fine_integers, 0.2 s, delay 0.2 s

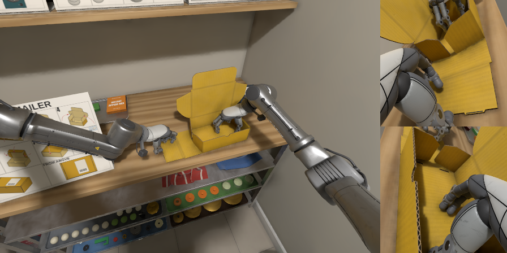R 702 -114 18, 1 0 -100, 10 99 0, 66, tips 12 9 134, 26 91 135, 7 91 135, -11 44 71. L 592 149 9, 14 -13 -98, -72 66 -19, 26, tips 15 -20 122, 17 -79 123, 7 -47 80, -11 -43 71. Base. Head 5 44. Camera 131 9 587, 72 6 -70, 9 -100 0
70180,-11385,1818,1601,31272,55,6576,1183,945,13408,2570,9140,13529,697,9142,13505,-1056,4386,7115,59194,14913,878,-12296,27915,-2722,2636,1471,-2029,12218,1697,-7883,12327,653,-4686,8035,-1064,-4342,7130,0,0,0,892,7705

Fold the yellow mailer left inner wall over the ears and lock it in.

70082,-11364,-4,1572,31394,47,5065,1168,1699,13403,2568,8782,13533,695,8784,13507,-1055,4390,6707,59561,14685,1207,-12315,27917,-2741,1230,1568,-2406,12219,1697,-7898,12332,652,-4686,8043,-1088,-4343,7188,4,1,-5,894,7702
